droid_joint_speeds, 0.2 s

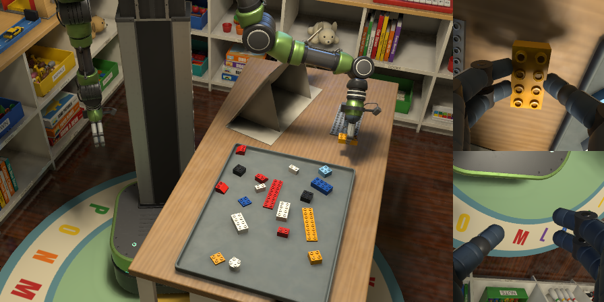R joints -11 -29 30 0 -18 0, -78 -252 627, 38 8 -92, 90 19 39, 45, tips 0 -32 145, 12 30 147, -12 30 147. L joints 82 13 66 39 -85 78, 210 647 860, -2 1 -100, 97 -25 -2, 25, tips 0 21 144, 12 -21 146, -12 -21 146. Torso joints 803. Base. Camera 1577 153 1989, -76 5 -65, 5 100 1

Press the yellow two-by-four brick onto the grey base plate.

[0.00, 0.00, 0.00, 0.00, 0.00, 0.00, 0.64, 0.000, 0.000, 0.000, 0.000, 0.000, 0.000, 0.000, 0.000, 0.000, 0.48, 0.30, -0.61, -0.18, -0.22, -0.80, 0.92, 0.000, 0.000, 0.000, 0.000, 0.000, 0.000, 0.000, 0.000, 0.000, 0.000, 0.000, 0.000, 0.00]
